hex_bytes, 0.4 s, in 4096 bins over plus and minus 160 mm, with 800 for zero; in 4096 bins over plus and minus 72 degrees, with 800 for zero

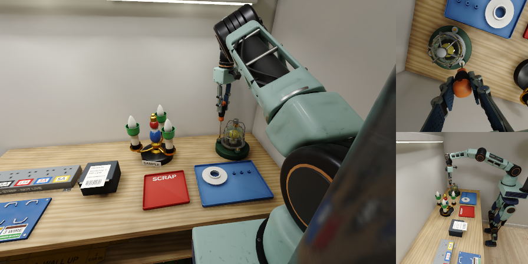R 124 346 820, 0 100 1, -74 1 -67, 31. Base. Camera 580, 1 51 86, 100 -2 0

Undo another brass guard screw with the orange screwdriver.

7FA7EC80380180826AFFF800800800
